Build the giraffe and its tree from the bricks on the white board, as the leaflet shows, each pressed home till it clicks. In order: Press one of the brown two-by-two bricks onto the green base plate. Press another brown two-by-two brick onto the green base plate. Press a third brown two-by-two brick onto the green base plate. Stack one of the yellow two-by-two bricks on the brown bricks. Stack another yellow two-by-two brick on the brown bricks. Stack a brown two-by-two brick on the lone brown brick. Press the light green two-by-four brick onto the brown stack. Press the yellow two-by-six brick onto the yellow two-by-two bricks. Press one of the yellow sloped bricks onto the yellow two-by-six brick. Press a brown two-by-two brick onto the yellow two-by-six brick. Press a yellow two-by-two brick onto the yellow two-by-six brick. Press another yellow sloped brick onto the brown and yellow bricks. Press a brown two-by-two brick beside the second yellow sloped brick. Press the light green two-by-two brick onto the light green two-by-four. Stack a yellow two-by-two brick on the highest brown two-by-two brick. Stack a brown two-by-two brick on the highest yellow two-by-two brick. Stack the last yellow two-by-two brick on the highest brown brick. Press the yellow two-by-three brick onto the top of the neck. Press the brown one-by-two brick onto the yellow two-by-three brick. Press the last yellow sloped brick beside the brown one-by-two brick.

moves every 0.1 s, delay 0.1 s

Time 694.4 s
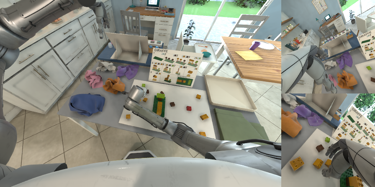C553 R500663361499600500538501593046t513519634i526582635m507582635r489544571e555637282 L456552388500600500506500400103t509510633i525388635m506387635r489387631e390538317

R496510501501506499500
R500507499
R501504499
hold
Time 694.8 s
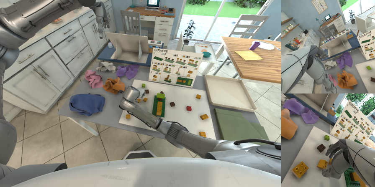C553 R497667362500600500549500587046t513519634i526582635m507582635r489544571e549636282 L456552388500600500506500400103t509510633i525388635m506387635r489387631e390538318

hold
hold
hold
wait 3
R502509499t500503500i500497500m500497500
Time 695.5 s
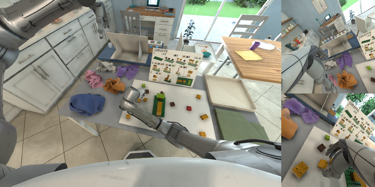C553 R497668362500600500549500587046t513519634i526582635m507582635r489544571e549636282 L456552388500600500506500400103t509510633i525388635m506387635r489387631e390538318

R502518499t501507500i500494500m500493500
R502516498t502510500i500491500m500490500
R501508499t502511500i500489500m500490500
R501503499i500496500m500495500
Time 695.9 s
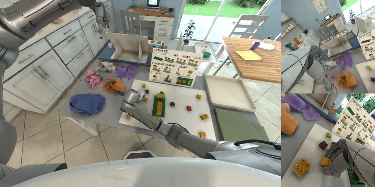C553 R498674362500600500549500587031t515526634i526575635m507574635r489544571e550637281 L456552388500600500506500400103t509510633i525388635m506387635r489387631e390538317

Rt499497500i500499500m500501500
Rt501510498i499496499m500495498r500500499
Rt502522493i498489497m500488495r500500497
R501499499t503532489i498484495m499484494
R501496499t503530489r500500497
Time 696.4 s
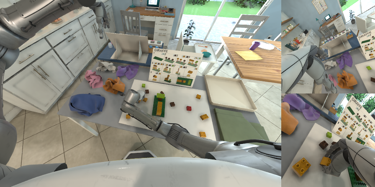C553 R498674362500600500549500587027t515528634i525572635m507572635r489544570e550637281 L456552388500600500506500400103t509510633i525388635m506387635r489387631e390538318

R501489499t503530489i498484495m499484494r500500497
R503482498500497501500t503530489r500500497
R508480494500490500500t503530489r500500497e518500503
R514480489500483500500t503530489r500501497e531502501
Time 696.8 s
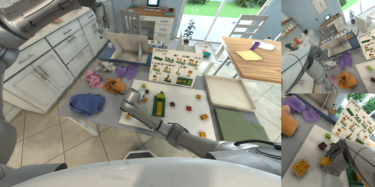C553 R498670362500600500547500588026t515530634i525571635m506571635r490544566e551637281 L456552388500600500506500400103t509510633i525388635m506387635r489387631e390538318

R520479485500475500500t502529490r500501497e546501499
R523479482499468500500t502528490i498485495m500485494r500501497e560497501
R526480480499465500500t502527491i499486496e566492501
R527482479499464500500t502526491m500486495r499501498e566488499
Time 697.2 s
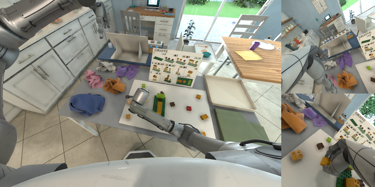C553 R505662357500600501514499599026t515529634i525571635m506571635r489545562e569638280 L456552388500600500506500400103t509510633i525388635m506387635r489387631e390538318

R526484479499464501500t502526491e566482498
R526486479499464501500t502525492i498487497r500502499e566475499
R527487479499463501500t502525492m499486495
R527489479499463501500t501524493i498488497m499487495r500501500
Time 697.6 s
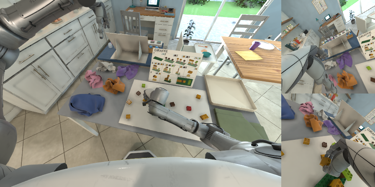C553 R516655348500600501462500592026t515529634i526571635m508571635r489546560e597630279 L456552388500600500506500400103t509510633i525388635m506387635r489387631e389538318

R527491479499463501500t501522493
R526494479499463501500t501521494i498489497m499488496
R525498480499466501500t501520494i498490497m499489496
R523502482499469501500t501520494
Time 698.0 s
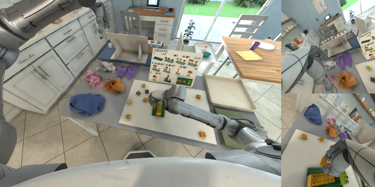C553 R527652339501600501419500559026t515529634i526571636m507571635r489547560e622613280 L456552388500600500506500400103t509510633i525388635m506387635r489387631e389538318

R518504486499475501500t501521494i499490497
R514505490499482500500t501522493
R508508494499489500500t502523493i499489496m499488495
R503510496499494500500t502524492
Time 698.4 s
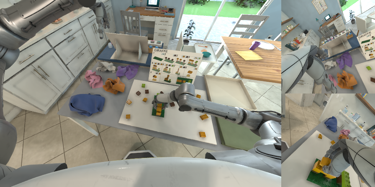C553 R534653333500600501403500525026t515529634i526571636m507571636r489547560e633598282 L456552388500600500506500400103t509510633i525388635m506387635r489387631e389538318

R501507498t502524492i498488496m499487495
R500504500t502527491i498487496
Rt502528490i498486496m500486494
Rt502529490m500485494
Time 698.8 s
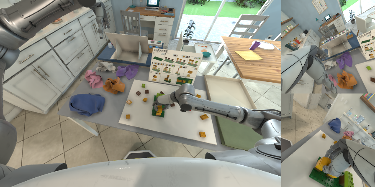C553 R535657332500600500402500520026t515529634i525571635m506571635r489547560e634597282 L456552388500600500506500400103t509510633i525388635m506387635r489387631e389538318

R499499499t502529490
Rt502528490
Rt502527491i498487496m499486494
Rt502526491
Rt502525492i498488497m499487495
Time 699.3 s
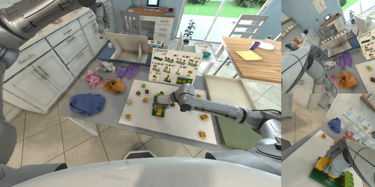C553 R535657332500600500402500520026t515529634i526571635m507571635r489547560e633597282 L456552388500600500506500400103t509510633i525388635m506387635r489387631e389538318

Rt502525492
R499499499t502525492
R498499499t502524492i499488496
Rt501523493i499489496m499488495
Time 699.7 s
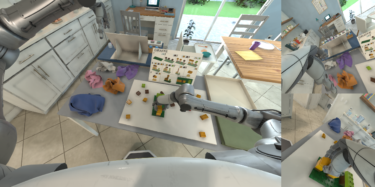C553 R535657333500600500402500520026t515529634i525571636m507571635r489547560e633597282 L456552388500600500506500400103t509510633i525388635m506387635r489387631e389538318

Rt501523493
Rt501523493i499490497
Rt502524492i499489497
Rt502526492i498488497m499487495
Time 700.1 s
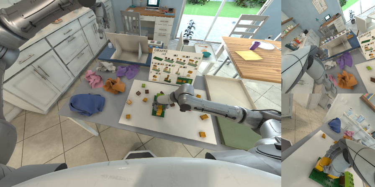C553 R535657332500600500402500520026t515529634i526571635m507571635r489547560e633598283 L456552388500600500506500400103t509510633i525388635m506387635r489387631e389538318

R500498498500499500500t502526491
Rt502527491i498487496m499486494
R500500498t502526491
R499501499t502526491
